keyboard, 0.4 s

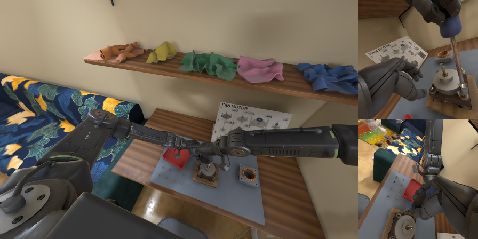R 105 507 243, 0 99 -12, -80 7 60, 19, tips 12 23 104, 20 52 105, 5 57 105, -8 36 46, -18 35 43. L 107 616 332, 42 89 -18, -87 33 -37, 26, tips 12 -20 104, 20 -59 106, 5 -58 105, -8 -34 55, -18 -33 50. Base. Camera 753, 0 71 70, 100 0 0

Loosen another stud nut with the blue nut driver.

R> d3 s1 q37 x15
